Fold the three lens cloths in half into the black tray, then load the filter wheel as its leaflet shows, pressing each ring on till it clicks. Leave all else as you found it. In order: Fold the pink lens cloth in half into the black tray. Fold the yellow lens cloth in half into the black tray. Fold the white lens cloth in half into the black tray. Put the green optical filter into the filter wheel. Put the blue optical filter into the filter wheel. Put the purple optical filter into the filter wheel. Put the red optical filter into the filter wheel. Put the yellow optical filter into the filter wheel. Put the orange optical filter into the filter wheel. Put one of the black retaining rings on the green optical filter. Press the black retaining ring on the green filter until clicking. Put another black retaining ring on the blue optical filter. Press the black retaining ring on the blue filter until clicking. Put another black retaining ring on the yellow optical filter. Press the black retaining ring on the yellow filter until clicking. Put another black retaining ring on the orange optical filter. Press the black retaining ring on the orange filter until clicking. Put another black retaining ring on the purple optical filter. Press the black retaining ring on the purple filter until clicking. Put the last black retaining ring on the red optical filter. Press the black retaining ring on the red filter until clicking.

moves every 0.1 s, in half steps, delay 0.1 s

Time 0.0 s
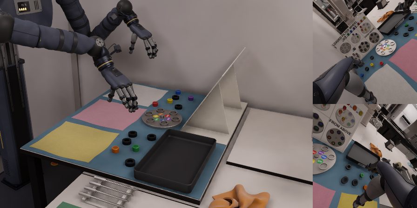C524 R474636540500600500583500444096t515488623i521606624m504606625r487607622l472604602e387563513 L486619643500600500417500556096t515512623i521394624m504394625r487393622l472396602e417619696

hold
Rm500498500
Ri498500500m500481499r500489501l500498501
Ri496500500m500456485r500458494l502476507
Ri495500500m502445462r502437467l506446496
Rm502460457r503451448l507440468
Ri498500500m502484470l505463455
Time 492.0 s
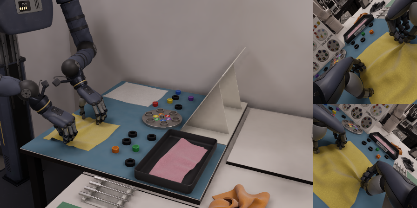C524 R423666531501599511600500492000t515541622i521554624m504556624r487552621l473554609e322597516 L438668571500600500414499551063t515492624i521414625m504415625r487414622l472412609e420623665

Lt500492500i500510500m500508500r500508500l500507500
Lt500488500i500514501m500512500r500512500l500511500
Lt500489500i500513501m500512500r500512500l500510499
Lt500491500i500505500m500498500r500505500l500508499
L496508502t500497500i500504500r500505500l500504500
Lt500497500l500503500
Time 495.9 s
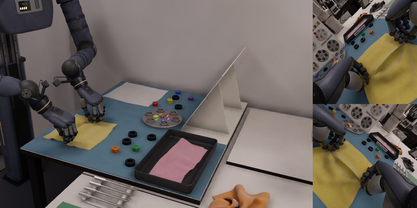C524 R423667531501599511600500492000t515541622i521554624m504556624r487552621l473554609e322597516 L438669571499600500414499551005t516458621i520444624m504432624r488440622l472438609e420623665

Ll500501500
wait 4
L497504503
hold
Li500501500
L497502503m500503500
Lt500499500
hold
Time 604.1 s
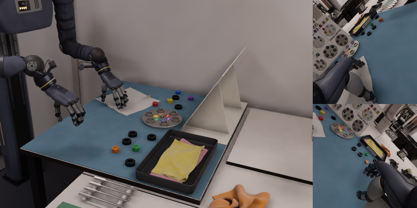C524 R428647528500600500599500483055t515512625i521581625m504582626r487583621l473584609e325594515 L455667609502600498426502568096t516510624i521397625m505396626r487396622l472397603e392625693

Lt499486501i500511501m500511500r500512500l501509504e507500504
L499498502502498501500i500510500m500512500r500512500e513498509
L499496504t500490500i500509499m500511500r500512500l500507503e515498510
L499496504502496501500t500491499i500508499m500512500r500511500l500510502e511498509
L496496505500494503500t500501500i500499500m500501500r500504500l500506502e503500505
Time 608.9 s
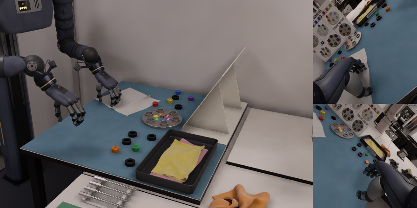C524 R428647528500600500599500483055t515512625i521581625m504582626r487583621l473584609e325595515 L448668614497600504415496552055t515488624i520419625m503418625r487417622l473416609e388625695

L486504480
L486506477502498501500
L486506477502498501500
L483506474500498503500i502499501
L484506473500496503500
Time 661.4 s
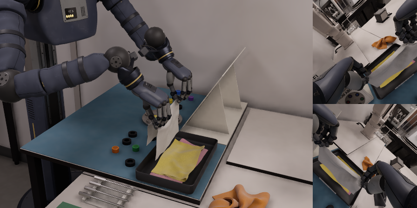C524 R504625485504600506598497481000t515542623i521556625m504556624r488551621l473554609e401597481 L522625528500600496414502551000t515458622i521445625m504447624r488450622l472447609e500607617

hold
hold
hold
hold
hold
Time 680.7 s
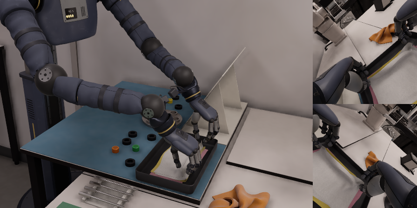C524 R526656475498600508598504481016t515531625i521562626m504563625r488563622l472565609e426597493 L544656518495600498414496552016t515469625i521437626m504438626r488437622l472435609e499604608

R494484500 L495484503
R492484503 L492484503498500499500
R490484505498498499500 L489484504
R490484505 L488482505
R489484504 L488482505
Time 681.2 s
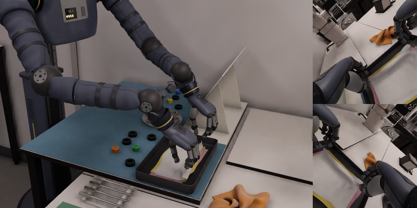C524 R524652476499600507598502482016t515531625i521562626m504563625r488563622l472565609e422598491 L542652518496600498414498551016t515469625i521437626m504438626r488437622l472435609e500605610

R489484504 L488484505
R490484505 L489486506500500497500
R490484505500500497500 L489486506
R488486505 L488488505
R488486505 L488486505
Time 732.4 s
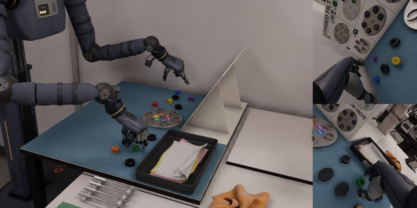C524 R487667518500600500599500486027t515518624i515576626m506544574r490540566l479539560e385610506 L529652645515591539406500535071t515512623i515396624m506457575r490460566l479461560e427625663

hold
hold
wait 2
Rt500505500i500494500
hold
Ri500494500
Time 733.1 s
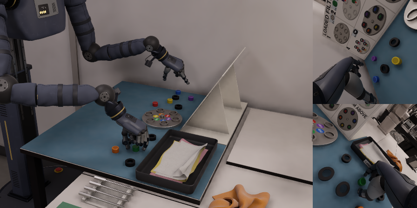C524 R487668518500600500599500487021t515522624i515571626m506544574r490540566l479539560e385610506 L529652645515591539406500535071t515512623i515396624m506457575r490460566l479461560e427625663

Rt500504500i500494500
Rt500504500i500494500
Rt500504500i500493500
Rt500504500i501493500
Rt500505500i501493500
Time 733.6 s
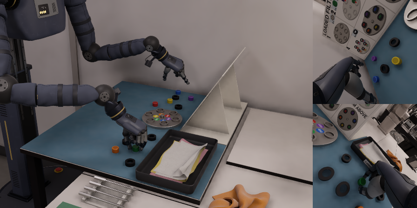C524 R487668518500600500599500487012t515526625i515563626m506544574r490540566l479539560e385610506 L529652645515591539406500535071t515512623i515396624m506457575r490460566l479461560e427625663

Rt500502500i500496499
Rt501506498i501493497m500500499r500500499l500500499
Rt501511497i502489496m500500497r500500497l501500497
hold
Rm500500497r500500497l501500497
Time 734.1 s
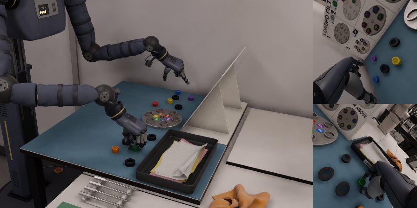C524 R487668518500600500599500486011t515527624i516561625m506544572r490540564l479539558e385610506 L529652645515591539406500535071t515512623i515396624m506457575r490460566l479461560e427625663

Rt501511497m500500497r500500497l501500497
Rm500500497r500500497
Rm500500497r500500497l500500498
Rt501510498m500500497r500501497l500500498
hold
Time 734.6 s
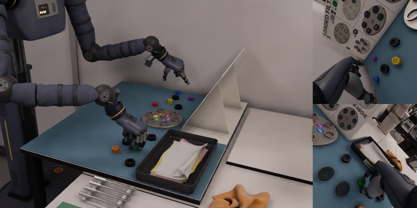C524 R487668518500600500599500486011t515527624i516561625m506544567r490540559l479539554e385610506 L529652645515591539406500535071t515512623i515396624m506457575r490460566l479461560e427625663

Rm500500497r500501498l500501498
hold
Rt501511497m500500497r500501498
hold
Rm500501498r499501499l500501499
hold
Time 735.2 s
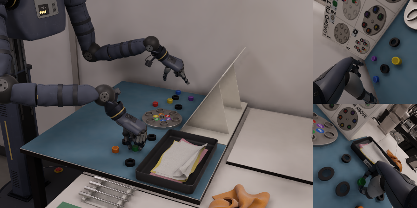C524 R487668518500600500599500487011t515527624i516561625m506545563r490542556l478540552e385610506 L529652645515591539406500535071t515512623i515396624m506457575r490460566l479461560e427625663

hold
Rt501510498r500501499l500501500
hold
hold
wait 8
Rt502511497i501490497
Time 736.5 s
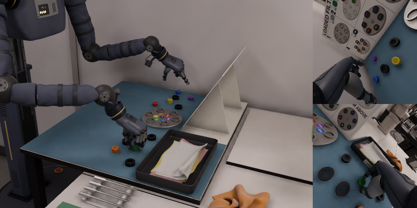C524 R487668518500600500599500487011t515527624i516561625m506545562r490543556l478542551e385610506 L529652645515591539406500535071t515512623i515396624m506457575r490460566l479461560e427625663

hold
hold
hold
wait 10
Rt500510498
hold
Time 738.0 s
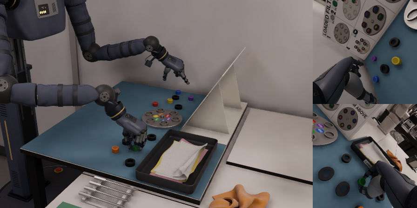C524 R487668518500600500599500487011t516527624i515561625m506545562r490543556l478542551e385610506 L529652645515591539406500535071t515512623i515396624m506457575r490460566l479461560e427625663

R500498500
R499490502
R500482503
R502478504
R503476505500498500500
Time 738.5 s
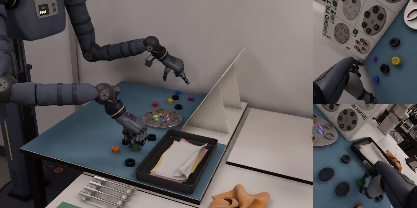C524 R487665518500600500599500487011t516527624i515561625m506545562r490543556l478542551e385610506 L529652645515591539406500535071t515512623i515396624m506457575r490460566l479461560e427625663

R502478507
R504480511
R505482518500498500500
R507482528500496500500
R510482538500494500500
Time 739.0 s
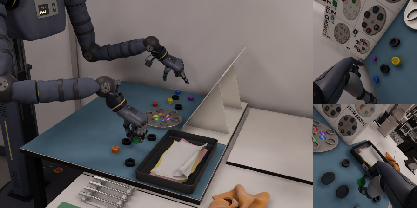C524 R488660521500600500599500488011t516527624i515561625m506545562r490543556l478542551e386609506 L529652645515591539406500535071t515512623i515396624m506457575r490460566l479461560e427625663

R513482549500494500500
R514484557500494500500
R516486564500494500500e527504521
R517490568500494500500
R517492568500494500500
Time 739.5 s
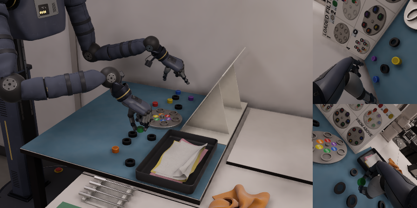C524 R492656536500600500600500494011t516527624i515561625m506545562r490543556l478542551e392610511 L528652645515591539406500535071t515512623i515396624m506457575r490460566l479461560e427625663

R514498569500494500500
R514500566500494500500
R514502566500494500500
R512502562500494500500
R511504557
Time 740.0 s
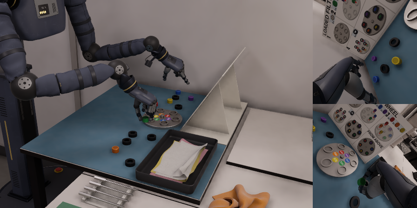C524 R496656554500600500600500499011t516527624i515561625m506545562r490543556l478542551e399612521 L529652645515591539406500535071t515512623i515396624m506457575r490460566l479461560e427625663

R509504550501496498500
R507504543501496498500
R507504535500496500500
R509506526500496500500
R508506521500496500500
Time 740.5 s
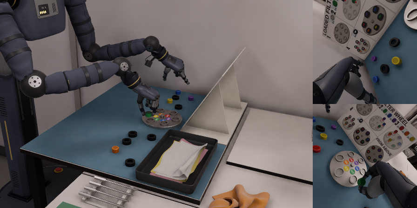C524 R498657566500600500600500503011t516527624i515561625m506545562r490543556l478542551e403613527 L529652645515591539406500535071t515512623i515396624m506457575r490460566l479461560e427625663

R505508515
R504510511
R502514510
R500514506
R500508503
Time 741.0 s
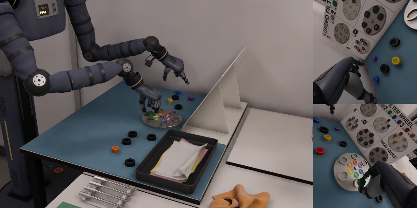C524 R499660569500600500600500504011t516527624i515561625m506545562r490543556l478542551e404613530 L529652645515591539406500535071t515512623i515396624m506457575r490460566l479461560e427625663

hold
hold
hold
Rt500511497
hold
hold
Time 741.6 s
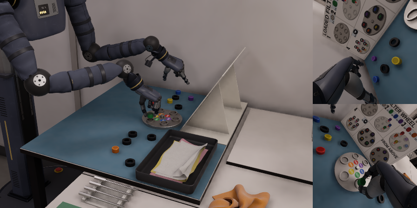C524 R500660569500600500600500504011t515527624i515561625m506545562r490543556l478542551e404613530 L529652645515591539406500535071t515512623i515396624m506457575r490460566l479461560e427625663

hold
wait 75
R500502500
R500506497
R500510497
R500510497
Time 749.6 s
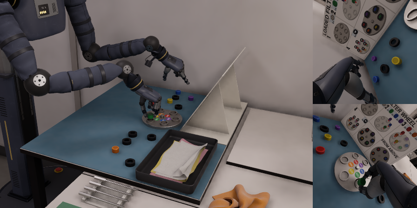C524 R500661569500600500600500504011t515527624i515562625m506545562r490543556l478542551e404613530 L529652645515591539406500535071t515512623i515396624m506457575r490460566l479461560e427625663

R498508499
R500508500
R500508500
hold
R500504500
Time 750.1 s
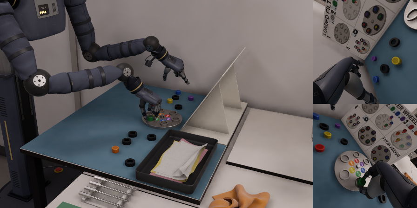C524 R500663569500600500600500504011t515527624i515562625m506545562r490543556l478542551e403614531 L529652645515591539406500535071t515512623i515396624m506457575r490460566l479461560e427625663

hold
hold
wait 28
Rt502511497
hold
hold
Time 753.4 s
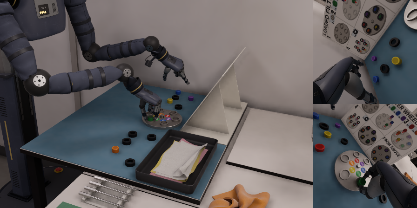C524 R500664569500600500600500504011t516527624i515562625m506545562r490543556l478542551e403614531 L529652645515591539406500535071t515512623i515396624m506457575r490460566l479461560e427625663

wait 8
R500502500
hold
Rt500511497
R500504500
hold
hold
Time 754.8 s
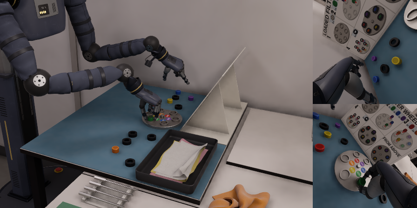C524 R500664569500600500600500504011t516527624i515561625m506545562r490543556l478542551e404614531 L528652645515591539406500535071t515512623i515396624m506457575r490460566l479461560e427625663

R500500500
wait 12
Rt500505499i501495499
R497500500t500499500i500499500
Rt500498500i500501500
Rt500498500i500503500
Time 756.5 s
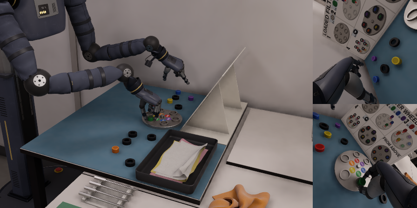C524 R499664569500600500600500504013t515526624i515562626m506545562r490543556l478542551e403614531 L529652645515591539406500535071t515512623i515396624m506457575r490460566l479461560e427625663

R500502500t500497500i500504500
Rt500493500i500511500m500500502r500499502l500499501
Rt500493500i500514499m500497504r500498506l501498505
Rt500496500i500510499m500498507r500499505l500499503
Ri500503500m500499508r500499503l501498503
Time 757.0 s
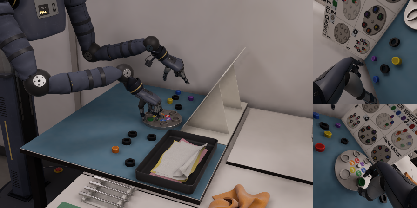C524 R499664569500600500600500504026t515519624i515575625m506543565r490541560l478540554e403614531 L529652645515591539406500535071t515512623i515396624m506457575r490460566l479461560e427625663

Rm500500506r500500502l501498503
Rm500501504r500500502
Rr500500502
Rm500500502r500500502l500500502
Rm500500501r500500502
R500492500r500500502
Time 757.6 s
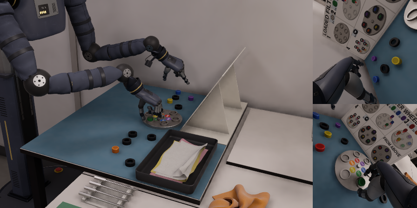C524 R499664569500600500600500504027t515518624i515576626m506543574r490541565l479538559e403614531 L529652645515591539406500535071t515512623i515396624m506457575r490460566l479461560e427625663

R500480500r500500502l500501501
R500472497
R500468497
R497470495
R495476490500504500500
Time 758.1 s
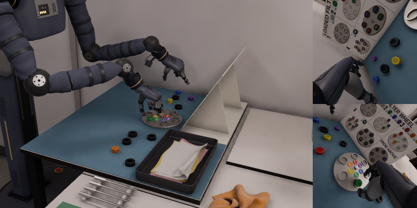C524 R499657568500600500600500504027t515518624i515576626m506544574r490541566l478539560e404613529 L529652645515591539406500535071t515512623i515396624m506457575r490460566l479461560e427625663

R487482478500508500500
R476482463500510500500
R467482447500512500500
R456484429500512500500
R449488418500512500500
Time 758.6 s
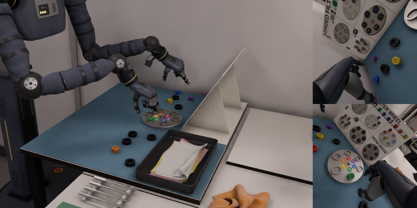C524 R492652557501600500600499495027t515518624i515576626m506544574r490541566l478539560e396614522 L529652645515591539406500535071t515512623i515396624m506457575r490460566l479461560e427625663

R448494414499514502500
R449498415499514502500e443494447
R449500418502514501500
R451500420502514501500
R452500421500514500500
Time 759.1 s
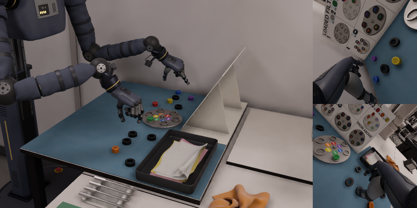C524 R479651535500600500598500482027t515518624i515576626m506544574r490541566l478539560e380613509 L529652645515591539406500535071t515512623i515396624m506457575r490460566l479461560e427625663

R453502424499512502500
R456504426499512502500
R460502433500510500500
R465504440500510500500
R468504448500508500500
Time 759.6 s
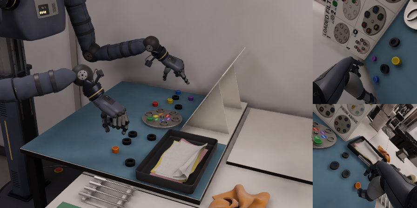C524 R467652514500600500596500471027t515518624i515576626m506544574r490541566l478539560e366609500 L529652645515591539406500535071t515512623i515396624m506457575r490460566l479461560e427625663

R473504455500508500500
R476504460500506500500
R479504466500506500500e479484482
R483504471
R487502475500504500500
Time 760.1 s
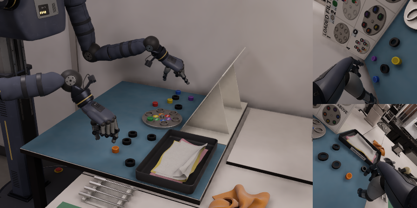C524 R461653506500600500594500467027t515518624i515576626m506544574r490541566l478539560e359605496 L528652645515591539406500535071t515512623i515396624m506457575r490460566l479461560e427625663

R489502482
R494500492499502502500
hold
R502500501
hold
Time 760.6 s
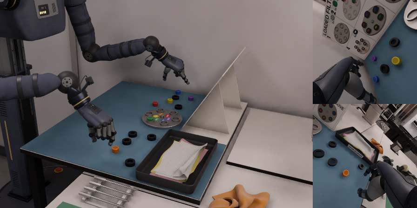C524 R460653503500600500594500465027t515518624i515576626m506544574r490541566l478539560e358605495 L529652645515591539406500535071t515512623i515396624m506457575r490460566l479461560e427625663

hold
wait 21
Lt501488502i500506501
L502502501t501482502i500512501e504496511
L502506504t500484501i499512500e505494518
L503508505t500488500i500507499e507496522
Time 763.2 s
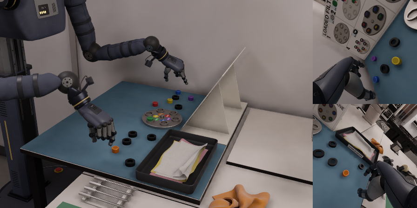C524 R460653503500600500594500465027t515518624i515576626m506544574r490541566l478539560e358604495 L529653646515591539406500535048t515496625i515409626m506457575r490460566l479461560e427624665

L505508507t500488500i500509499e507496519
L505508507t500494500i500512500
L503508505t500495500i500512500
L503510505t500497500i500505500
L503510505i500503500
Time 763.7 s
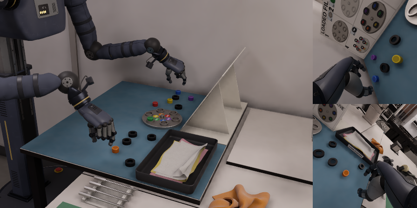C524 R460653503500600500594500465027t515518624i515576626m506544574r490541566l478539560e358604495 L530655647515591539406500535031t515485624i515423625m506457574r490460566l479461560e428624668

L503510505t500497500i500502500
L503510505t500499500i500503500
L503510505i500501500
L503510503t500497500i500503500
L503510503t500499500i500499500
